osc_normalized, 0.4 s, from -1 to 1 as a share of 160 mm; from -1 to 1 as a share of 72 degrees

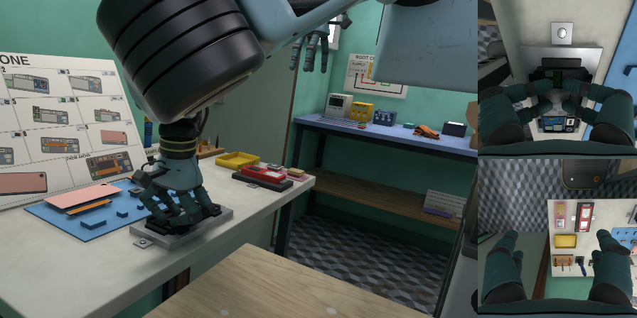R 353 -271 1122, 0 0 -100, 0 100 0, 112, tips 19 -66 131, 19 66 131, -19 66 131, -19 -66 131. L 364 215 829, 1 -6 -100, 100 0 1, 10, tips 19 13 107, 19 -13 105, -19 -14 109, -19 14 109. Base. Camera -9 659 1119, 49 -83 -26, -84 -53 11

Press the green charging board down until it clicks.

[-0.001, -0.002, 0.000, 0.000, 0.000, 0.000, -1.00, 0.000, 0.000, 0.000, 0.000, 0.000, 0.000, 0.000, 0.000, 0.000, 0.000, 0.000, 0.000, -0.003, 0.003, 0.024, 0.000, 0.000, 0.000, 0.71, 0.000, 0.011, 0.014, 0.000, -0.019, 0.032, 0.000, 0.000, 0.000, 0.000, 0.000, 0.000, 0.000, 0.000, 0.000]
